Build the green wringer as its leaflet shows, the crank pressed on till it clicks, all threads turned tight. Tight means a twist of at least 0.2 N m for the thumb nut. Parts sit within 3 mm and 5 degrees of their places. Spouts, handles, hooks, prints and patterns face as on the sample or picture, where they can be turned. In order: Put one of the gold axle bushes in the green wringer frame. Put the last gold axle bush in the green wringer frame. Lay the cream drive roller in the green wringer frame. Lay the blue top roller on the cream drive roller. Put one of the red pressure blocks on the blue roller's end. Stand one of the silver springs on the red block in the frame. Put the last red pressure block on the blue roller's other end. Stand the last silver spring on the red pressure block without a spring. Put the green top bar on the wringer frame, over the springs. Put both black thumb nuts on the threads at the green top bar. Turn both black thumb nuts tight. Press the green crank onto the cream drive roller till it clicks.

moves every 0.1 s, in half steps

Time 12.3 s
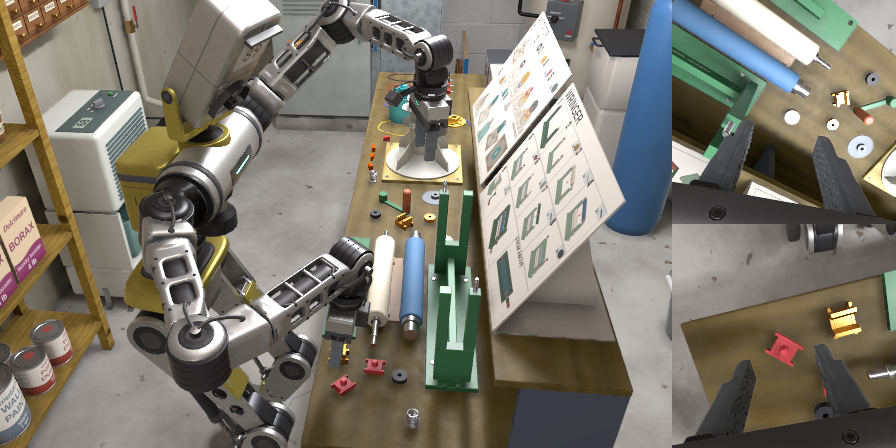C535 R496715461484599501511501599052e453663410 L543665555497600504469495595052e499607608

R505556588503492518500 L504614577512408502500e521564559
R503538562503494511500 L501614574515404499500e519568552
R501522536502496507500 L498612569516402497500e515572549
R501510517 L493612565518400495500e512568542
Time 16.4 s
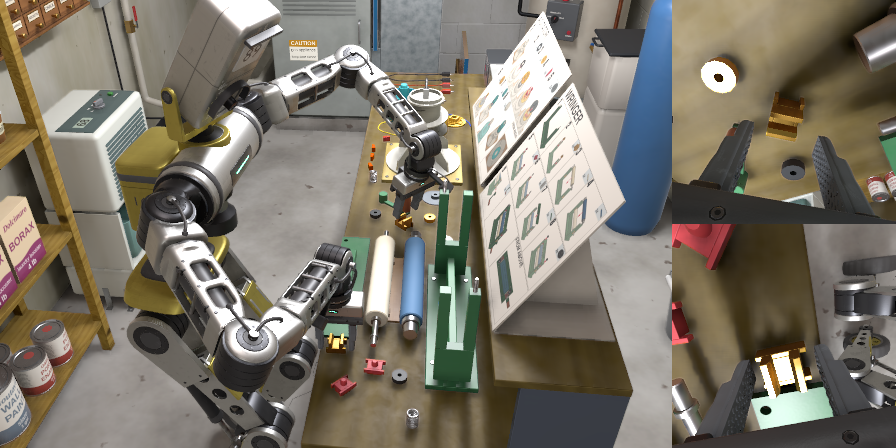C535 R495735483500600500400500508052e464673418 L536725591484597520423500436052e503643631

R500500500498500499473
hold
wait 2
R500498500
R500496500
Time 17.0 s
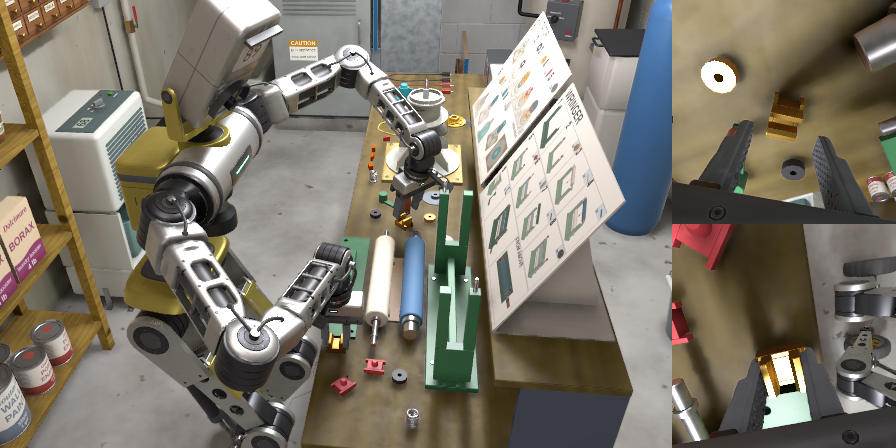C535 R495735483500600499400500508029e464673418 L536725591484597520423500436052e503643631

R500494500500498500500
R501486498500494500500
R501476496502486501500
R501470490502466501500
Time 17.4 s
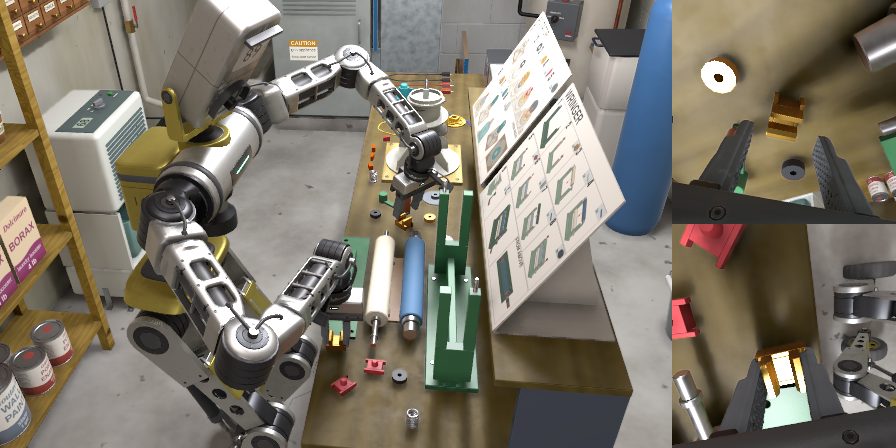C535 R495733483500600499400500505029e464671417 L536725591484597520423500436052e503643631

R502468482500444500500
R502476475500424500500e485472482
R503486472500412500500e484470484
R504496470500414500500e482480486
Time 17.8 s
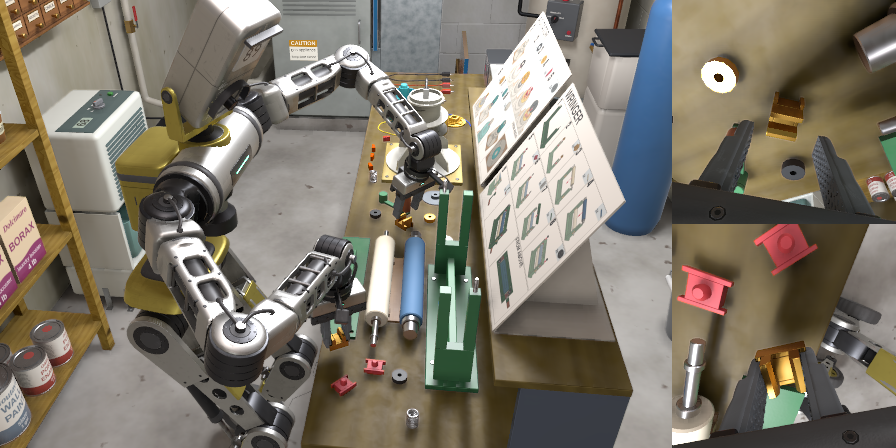C535 R495727477500600500412500452029e461666414 L536725591484597520423500436052e503643631

R503500472500426500500
R502502480500446500500
R502500488500466500500
R499500496500484500500
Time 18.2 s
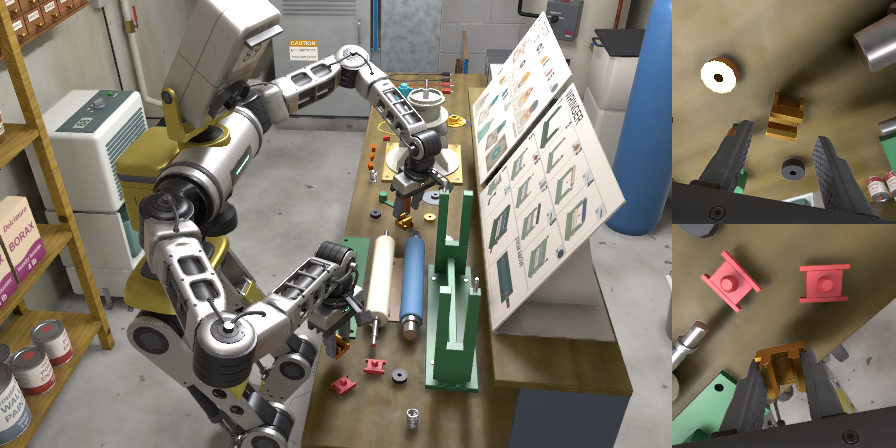C535 R496727473500600500439500421029e458664412 L536725591484597520423500436052e503643631

hold
R500500500
hold
R500500500
R500504500
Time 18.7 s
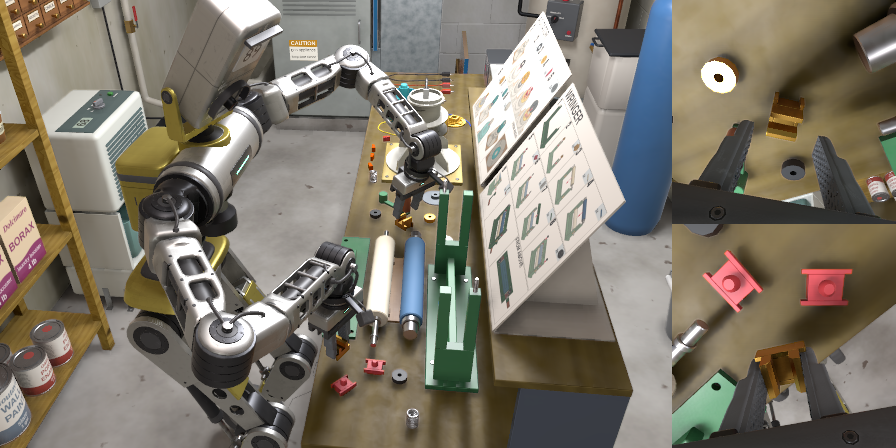C535 R496727473500600500441500420029e458664412 L536725591484597520423500436052e503643631

R500508500
R500516500
R500522500
R499526502
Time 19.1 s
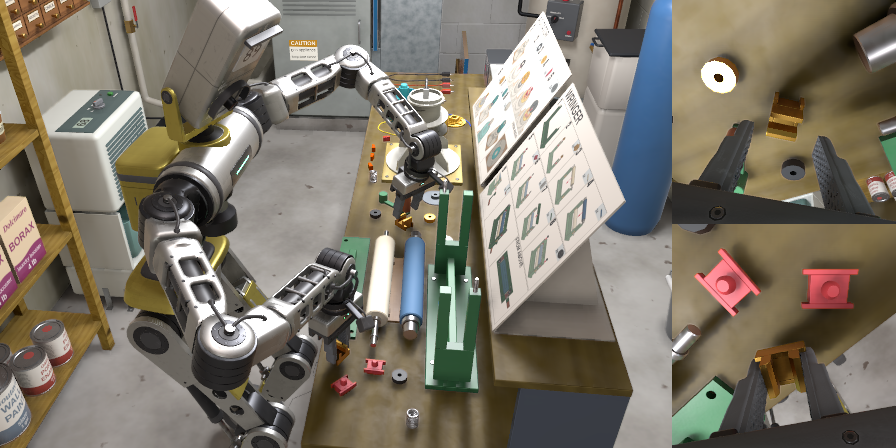C535 R496730473500600500441500420029e458666412 L536725591484597520423500436052e503643631

R499524502499500497500
R500518500
R501512498
hold
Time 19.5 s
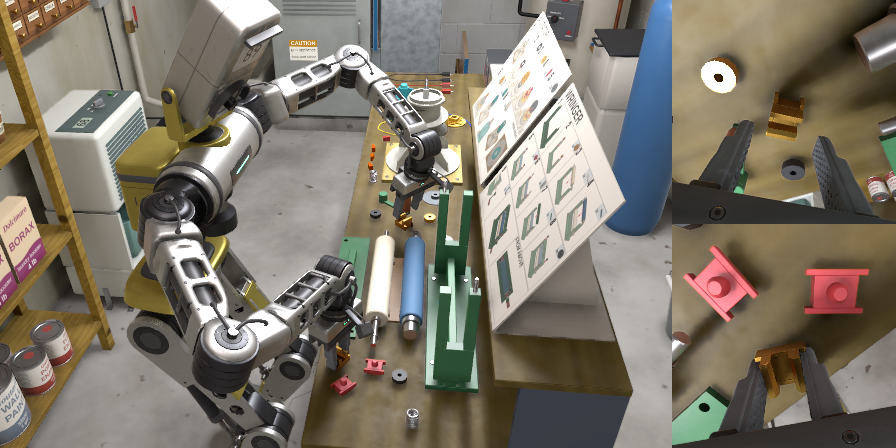C535 R496735473501600499441500420029e458667413 L536725591484597520423500436052e503643631

hold
hold
R500500500500500500524
hold
hold
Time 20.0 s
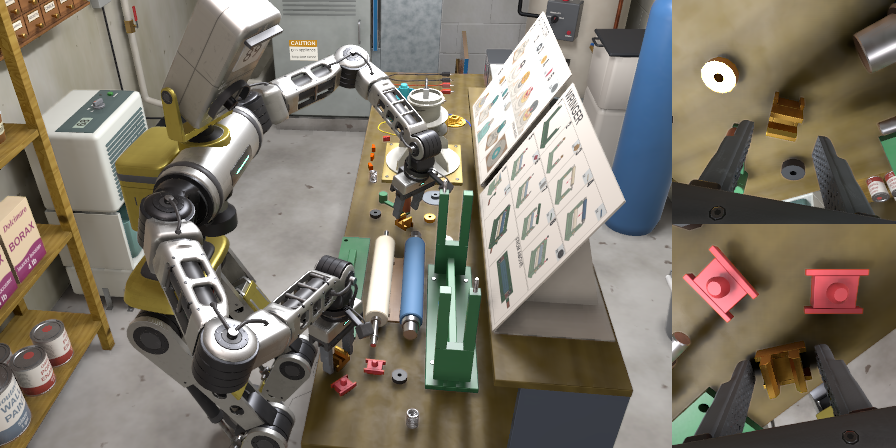C535 R496735473501600499441500420053e458667413 L536725591484597520423500436052e503643631

hold
R500496500
R500492500
R500480500500506500500
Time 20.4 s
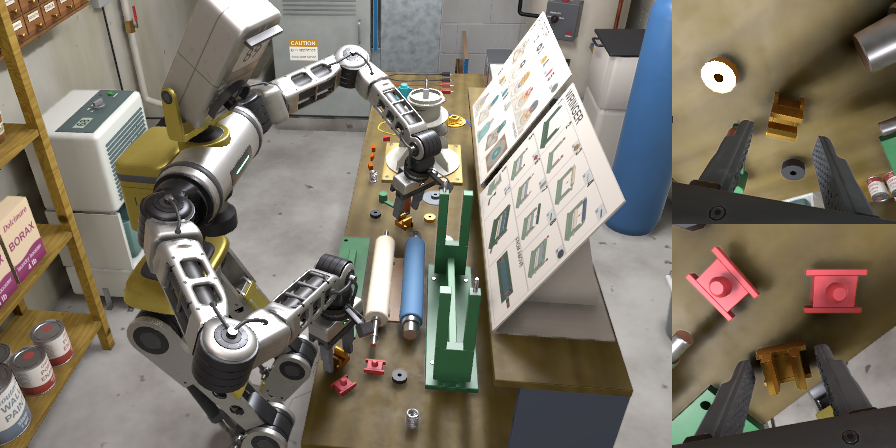C535 R496734473501600499440500420053e458667412 L536725591484597520423500436052e503643631

R499464502497518501500
R499454502495536503500
R501454503491560503500
R502462501486580504500e527488513
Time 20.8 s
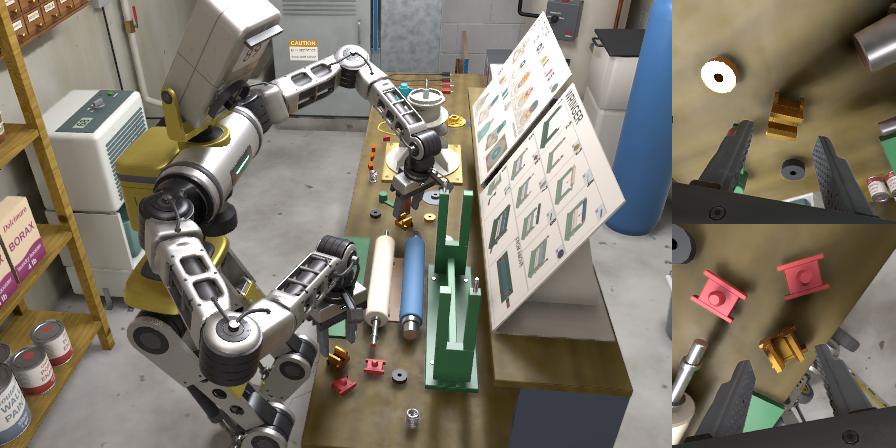C535 R496724473498600495417495445053e460665413 L536725591484597520423500436052e503643631

R502474501484594503500e532490519
R502488501481600500500e531500521
R501500503479602499500e532506523
R501508503478598497500
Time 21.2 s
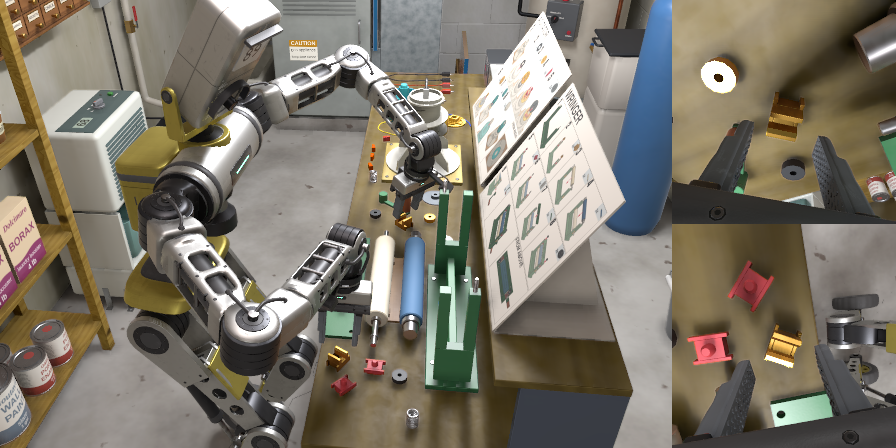C535 R496722473490598485402492516053e467664418 L536725591484597520423500436052e503643631

R502512501478588495500
R500512500483568494500
R499510502489546496500
R499506502492524498500
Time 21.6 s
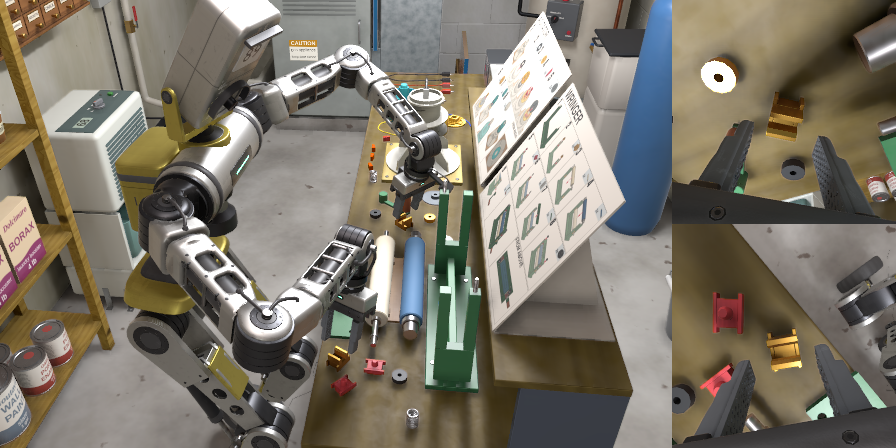C535 R496724474485597480417499556053e471667421 L536725591484597520423500436052e503643631

R500502500496510499500
hold
hold
R500510500 L500508500
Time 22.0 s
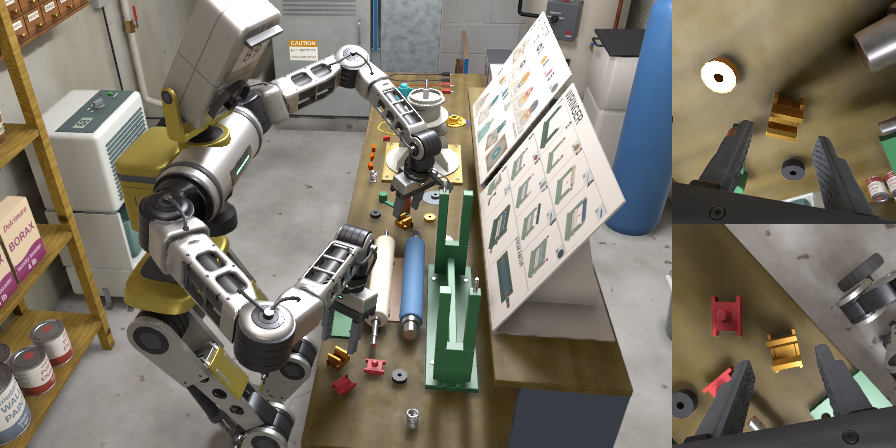C535 R496725474485596479420500560053e471667422 L536725591484597520423500436052e503643631

R500520500 L502518501
R500532500502498501500 L503532499
R500540500 L501542498
R501536498 L500536500e505524497
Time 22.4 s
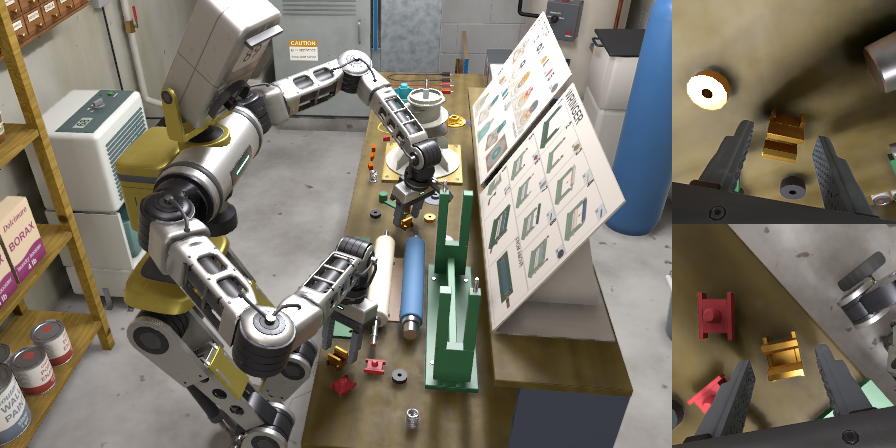C535 R496732473484597479419500559053e471670422 L536732591483597520423500436052e505646629

R500524500 L500524500e502522501
Le499514504
R500502500 L500504500
R500500500
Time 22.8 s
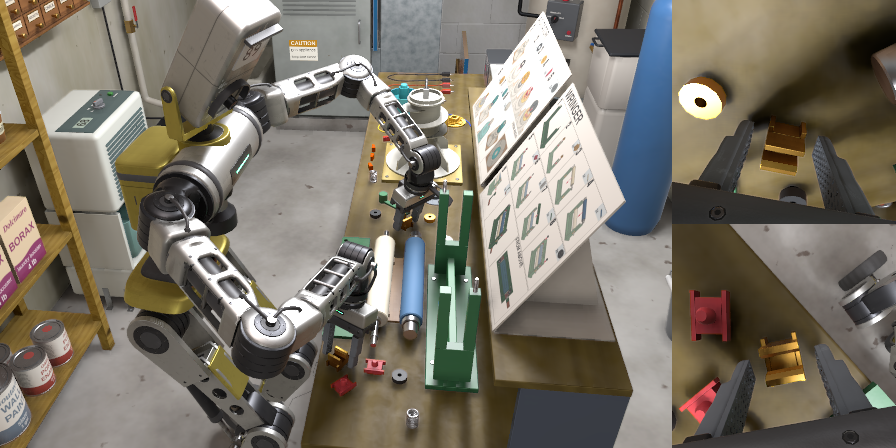C535 R496734473485597479419500559053e470671422 L537734591484597520423500436052e505649630

hold
R500500500501500498473 L500500500500500500473
hold
hold
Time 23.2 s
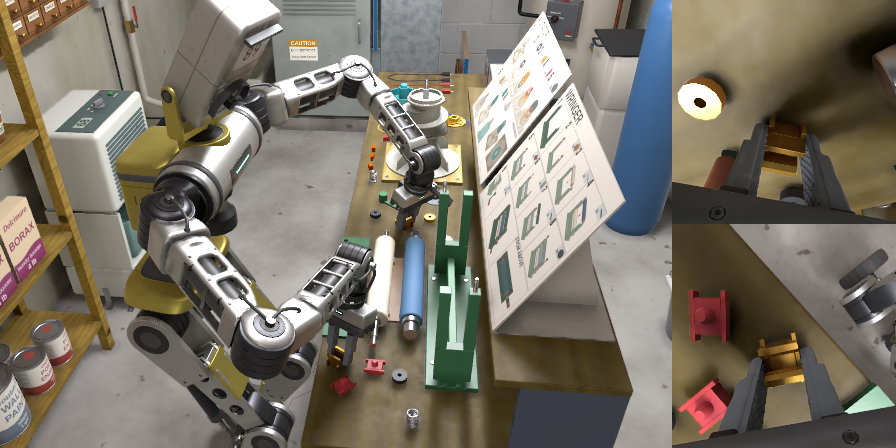C535 R496734473485597479419500559029e470671422 L537734591484597520423500436029e505649630

hold
L500498500
R500496500
R500492500 L500492500
R502474501500494500500 L501478498499506502500
R503452499502486501500 L500460494497514501500
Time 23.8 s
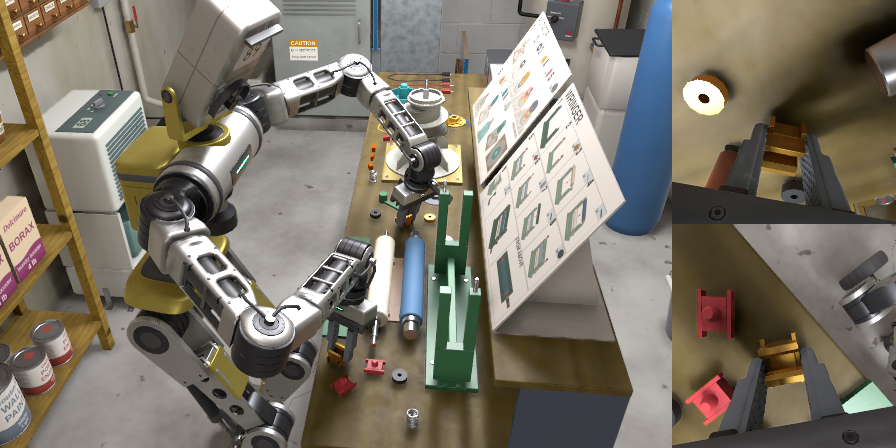C535 R496732474486597479418500558029e470670422 L537732591483597520422499438029e504648630

R505420497506470500500 L502434486493532502500
R512396496508452501500 L505410478491552503500
R524380491511432499500e497418489 L507392471488572504500
R535374488511418499500e490410486 L509384465485586506500e496478499
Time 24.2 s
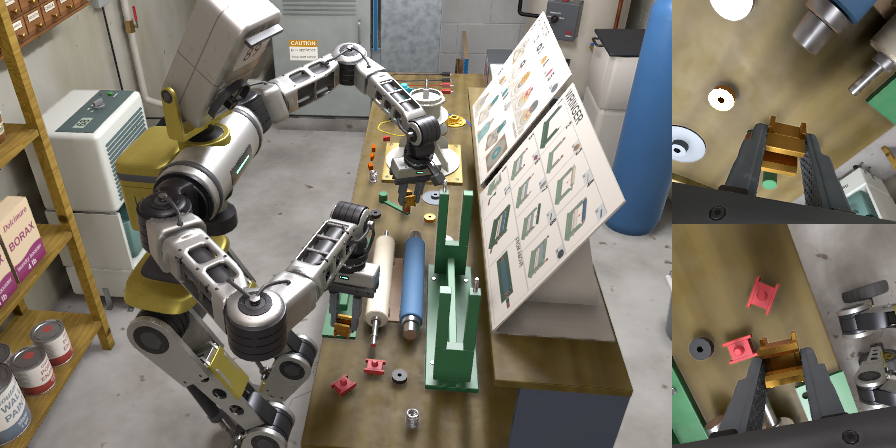C535 R499711472493598481404498526029e470658419 L538714586489598518405495470029e502642632

R552376483509410497500e487430489 L511382459485594506500e494454492
R568386478508404496500e489440496 L515388454486596504500e497444484
R587398474504400495500e493444502 L521392448489598501500e504452476
R599408474501398492500e501458509 L527402444492598499500e513466466
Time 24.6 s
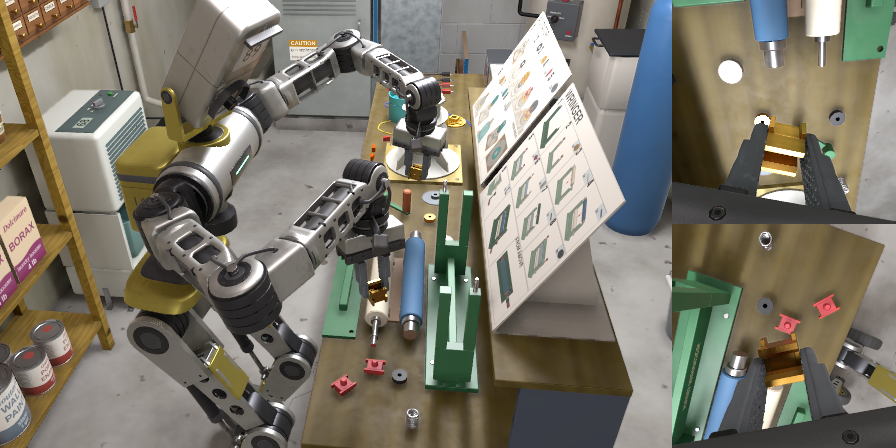C535 R516683467508599488414501450029e467644418 L542687575499599513413493549029e502632629

R607424474497398491500e514474515 L531414437492596498500e515470461
R614438474495402490500e524482523 L536426430496594494500e519474454
R612452478491410489500e529486528 L540440416497592489500e522478444
R604462484491422489500 L546454406499592485500e524484439
